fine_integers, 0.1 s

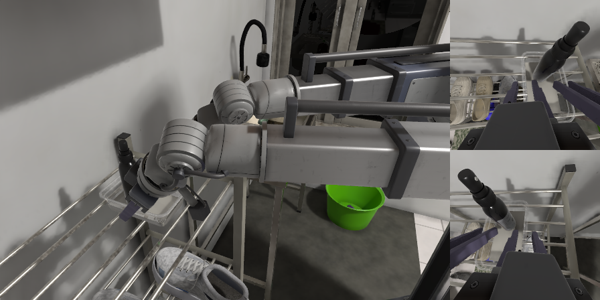R 724 -210 994, 59 -24 -77, -56 -81 -17, 29. L 780 -137 994, 43 -47 -77, -57 -81 17, 29. Camera 690 312 1387, -16 -83 -54, -98 20 -1
72420,-20987,99434,27571,-9617,10475,2917,78035,-13708,99404,25637,-7246,8122,2893

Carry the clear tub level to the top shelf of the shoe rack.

71342,-20329,101514,26516,-9512,12039,2917,77105,-12768,101484,24900,-6817,9654,2893
